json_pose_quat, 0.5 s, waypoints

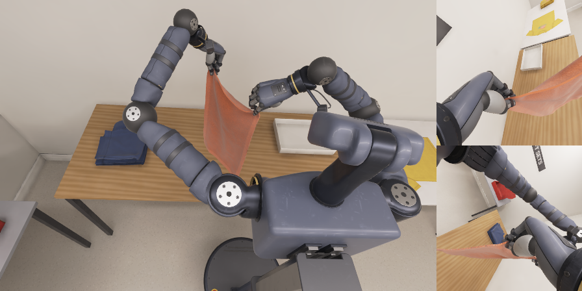R 359 125 636, 35 25 -90, -38 92 11, 0, tips 13 47 123, 23 53 126, 3 46 123, -13 47 121, -28 49 109. L 558 270 635, 0 0 -100, -59 81 0, 0, tips 14 -38 125, 21 -52 126, 2 -49 125, -12 -47 121, -28 -49 109. Base. Camera -177 284 1152, 60 -5 -80, 1 -100 7
{"right": {"position": [0.359, 0.125, 0.636], "rotation": [0.197, -0.179, 0.959, 0.093], "gripper": 0.000, "thumb": [0.013, 0.047, 0.123], "index": [0.023, 0.053, 0.126], "middle": [0.003, 0.046, 0.123], "ring": [-0.013, 0.047, 0.121], "little": [-0.028, 0.049, 0.109]}, "left": {"position": [0.558, 0.270, 0.635], "rotation": [0.000, 0.308, -0.952, 0.001], "gripper": 0.000, "thumb": [0.014, -0.038, 0.125], "index": [0.021, -0.052, 0.126], "middle": [0.002, -0.049, 0.125], "ring": [-0.012, -0.047, 0.121], "little": [-0.028, -0.049, 0.109]}, "base": [0.000, 0.000, 0.000]}

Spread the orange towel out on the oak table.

{"right": {"position": [0.359, 0.124, 0.593], "thumb": [0.020, 0.081, 0.103], "index": [0.018, 0.027, 0.114], "middle": [0.005, 0.039, 0.119]}, "left": {"position": [0.558, 0.269, 0.593], "rotation": [-0.001, 0.307, -0.952, 0.000], "thumb": [0.020, -0.078, 0.103], "index": [0.018, -0.027, 0.114], "middle": [0.005, -0.039, 0.119]}}
